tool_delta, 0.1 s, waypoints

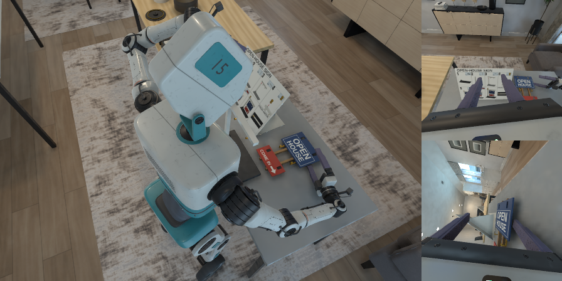R 500 1112 632, -12 12 99, 1 99 -12, 128. L 117 699 952, 70 65 29, 49 -14 -86, 56. Base. Camera 1190, 0 83 56, 100 0 0

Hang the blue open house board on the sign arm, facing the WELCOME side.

R500499525500500500500 L500501500499500501500 B500500500
